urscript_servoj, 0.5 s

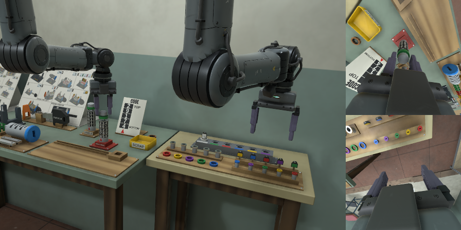R joints -4 -2 16 103 -2 -99 -14, 394 -345 993, 0 0 -100, 0 -100 0, 94. L joints 0 -1 14 91 -38 -91 -109, 419 285 947, 0 0 -100, -72 69 0, 38. Torso joints 677. Base. Camera -416 -399 1244, 87 40 -27, 43 -90 5
servoj([-0.0705, -0.0266, 0.2839, 1.7941, -0.0395, -1.7193, -0.2459]) # right
rq_move(0) # right
servoj([0.0070, -0.0115, 0.2439, 1.5806, -0.6703, -1.5903, -1.9101]) # left
rq_move(152) # left
set_torso([0.677])
set_base([0.000, 0.000, 0.0000])

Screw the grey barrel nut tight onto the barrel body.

servoj([-0.0336, -0.0062, 0.1359, 1.6224, -0.1535, -1.5878, -1.1754]) # left
set_base([0.000, 0.000, -0.0002])
